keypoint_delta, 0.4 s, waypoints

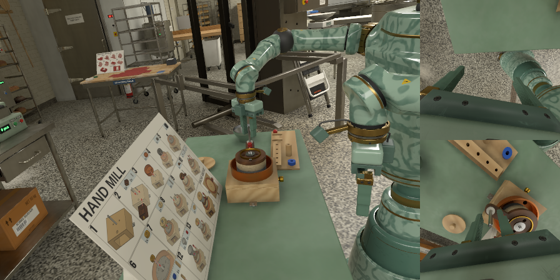R 82 425 959, -1 100 1, 62 1 -79, 32. L 256 379 489, 0 100 0, 40 0 91, 108. Base. Camera 598, -6 41 91, 99 14 0

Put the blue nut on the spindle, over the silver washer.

R517415501490500505513499493 L500500500 B500500500
